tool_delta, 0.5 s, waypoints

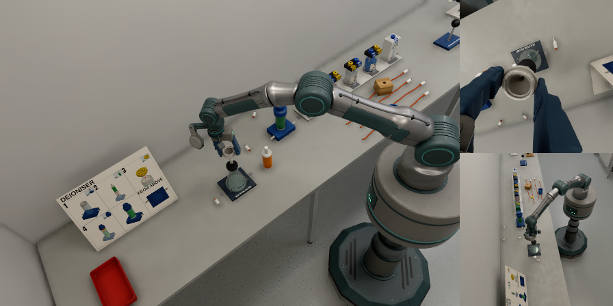R -198 1107 860, -1 100 1, -100 -1 5, 57. Base. Camera 1358, -12 79 61, 99 15 0

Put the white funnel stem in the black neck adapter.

R503501528500500500495 B500500500
